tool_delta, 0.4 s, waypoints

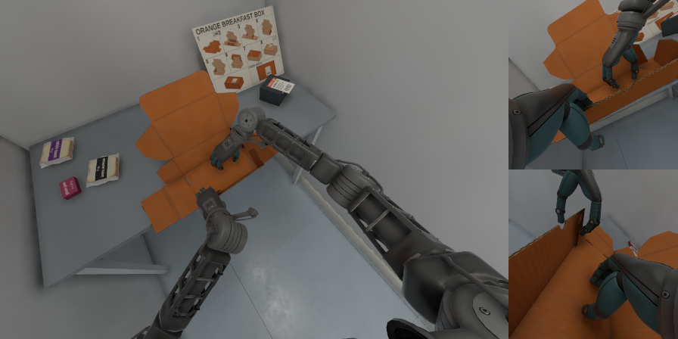R -105 617 381, -9 99 12, -84 -1 -54, 45, tips 15 17 124, 21 77 125, 4 77 125, -12 77 122. L -130 600 213, -8 96 26, 62 25 -74, 46, tips 15 -17 124, 21 -79 126, 4 -77 125, -13 -78 122. Base. Camera 1435, 0 87 50, 100 0 0

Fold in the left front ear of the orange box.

R503499513503501501503t500500500i499506501r500500500 L495493497495500501499t500501500i500503499m500501501r500500500 B500500500
